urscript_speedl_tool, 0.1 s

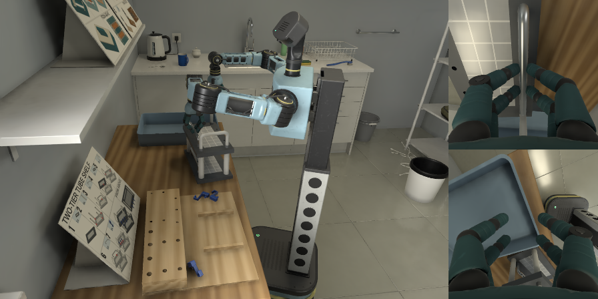R -39 645 1743, 0 100 -1, 97 0 -24, 39, tips 18 -28 131, 19 28 131, -19 27 131, -19 -28 131. L -124 649 1339, -3 100 0, -95 -2 -30, 6, tips 19 11 130, 19 -11 131, -19 -11 131, -19 11 131. Base. Camera 859, 1 49 87, 100 -2 0

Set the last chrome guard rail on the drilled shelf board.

speedl(in_tool([0.000, 0.000, 0.000, 0.00, 0.00, 0.00]), a=5) # right
rq_move(165) # right
set_thumb([0.000, 0.000, 0.000]) # right
set_index([0.000, 0.000, 0.000]) # right
set_middle([0.000, 0.000, 0.000]) # right
set_ring([0.000, 0.000, 0.000]) # right
speedl(in_tool([0.000, 0.000, 0.000, 0.00, 0.00, 0.00]), a=5) # left
rq_move(255) # left
set_thumb([0.000, 0.078, 0.051]) # left
set_index([0.000, -0.121, 0.085]) # left
set_middle([0.000, -0.110, 0.074]) # left
set_ring([0.000, 0.104, 0.074]) # left
set_base([0.000, 0.000, 0.00])
